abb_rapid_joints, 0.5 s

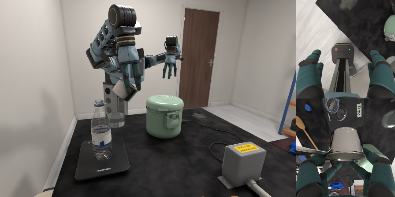R joints 112 68 -83 48 -97 110 33, 466 -598 1021, 13 6 -99, -60 80 -3, 71, tips 19 -43 131, 19 44 133, -19 17 131, -19 -17 131. L joints 106 6 -80 84 -75 103 -9, 408 -53 999, 0 0 -100, 0 -100 0, 112, tips 19 66 131, 19 -66 131, -19 -66 131, -19 66 131. Torso joints 578. Camera 754 -1033 1124, -44 85 -27, 88 47 2
T_ROB_R: MoveAbsJ [111.5,67.8,-82.8,48.1,-96.5,109.8,33.4], vmax, fine, tool0;
T_ROB_R: g_MoveTo 70.6;
T_ROB_R: Set_thumb [18.6,-42.8,131.4];
T_ROB_R: Set_index [18.6,44.0,132.7];
T_ROB_R: Set_middle [-18.6,17.5,131.0];
T_ROB_R: Set_ring [-18.6,-17.0,130.9];
T_ROB_L: MoveAbsJ [105.7,5.9,-79.9,84.2,-75.2,102.8,-8.6], vmax, fine, tool0;
T_ROB_L: g_MoveTo 111.7;
T_ROB_L: Set_thumb [18.6,66.1,131.0];
T_ROB_L: Set_index [18.6,-66.1,131.0];
T_ROB_L: Set_middle [-18.6,-66.1,131.0];
T_ROB_L: Set_ring [-18.6,66.1,131.0];
Set_torso [578.0];

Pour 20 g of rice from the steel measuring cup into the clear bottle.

T_ROB_R: MoveAbsJ [122.7,68.7,-98.7,48.4,-111.0,113.8,-0.7], vmax, fine, tool0;
T_ROB_R: g_MoveTo 55.9;
T_ROB_R: Set_thumb [18.6,-35.0,131.8];
T_ROB_R: Set_index [18.6,30.8,132.6];
T_ROB_R: Set_middle [-18.6,17.5,131.1];
T_ROB_R: Set_ring [-18.6,-17.1,130.9];
T_ROB_L: MoveAbsJ [105.7,6.0,-80.0,84.3,-75.3,102.7,-8.6], vmax, fine, tool0;
Set_torso [578.8];
